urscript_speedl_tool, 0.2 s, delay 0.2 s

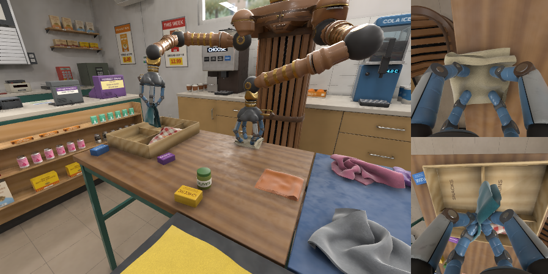R -309 200 1050, -11 98 -18, 97 15 21, 5, tips 0 -13 175, 13 1 174, 2 11 175, -11 -3 174. L 227 371 934, 0 100 0, 19 0 -98, 63, tips 0 42 178, 41 0 179, 0 -40 178, -42 0 178. Base. Camera 391, -1 36 93, 100 2 0

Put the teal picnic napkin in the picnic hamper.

speedl(in_tool([0.015, -0.013, 0.007, 0.00, 0.00, 0.00]), a=5) # right
rq_move(255) # right
set_thumb([0.000, 0.000, 0.000]) # right
set_index([0.000, 0.000, 0.000]) # right
set_middle([0.000, 0.000, 0.000]) # right
set_ring([0.000, 0.000, 0.000]) # right
speedl(in_tool([0.000, 0.000, 0.000, 0.00, 0.00, 0.00]), a=5) # left
rq_move(172) # left
set_thumb([0.000, 0.000, 0.000]) # left
set_index([0.000, 0.000, 0.000]) # left
set_middle([0.000, 0.000, 0.000]) # left
set_ring([0.000, 0.000, 0.000]) # left
set_base([0.000, 0.000, 0.00])
